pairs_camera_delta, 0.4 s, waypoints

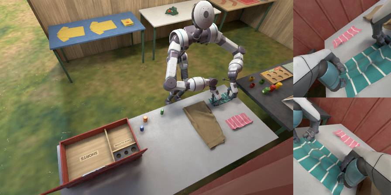R 746 45 1682, 0 62 78, 55 66 -52, 16, tips 21 40 153, 30 76 155, 5 77 154. L 942 -19 1734, 0 62 78, -36 -73 58, 21, tips 21 -37 153, 30 -79 155, 6 -79 154. Base. Camera 1369, 0 -62 -78

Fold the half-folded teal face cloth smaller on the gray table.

R: position x=-2 y=-3 z=+2 grip=+9 thumb thumb_x=+0 thumb_y=-4 thumb_z=+0 index index_x=+0 index_y=+5 index_z=+0 middle middle_x=+0 middle_y=+5 middle_z=+0 | L: position x=-2 y=-3 z=+3 grip=+10 thumb thumb_x=+0 thumb_y=+5 thumb_z=+0 index index_x=+0 index_y=-5 index_z=+0 middle middle_x=+0 middle_y=-4 middle_z=+0 | base forward=+0 left=+0 turn_left=+0.0
